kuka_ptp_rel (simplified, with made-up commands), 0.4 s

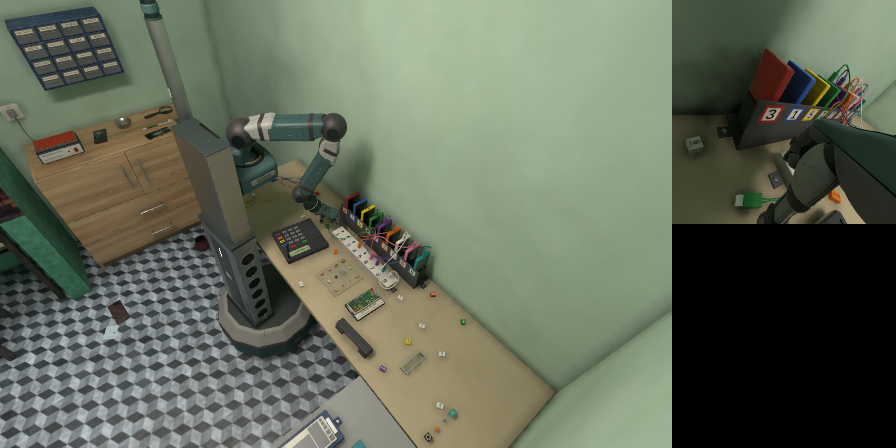R joints 47 77 132 -71 17, 308 -231 49, 21 4 -98, 48 -87 6, 32, tips 8 -4 124, 22 42 80, 6 44 74. Torso joints 806. Base. Camera -488 -1052 1249, 49 49 -73, 72 -70 1

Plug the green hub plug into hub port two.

PTP_REL {A1 -1.08, A2 0.05, A3 0.02, A4 1.73, A5 -7.05}
GRIP(26.8)
SET_thumb({thumb_x 0.8, thumb_y 13.1, thumb_z -15.3})
SET_index({index_x -2.0, index_y 9.5, index_z 7.0})
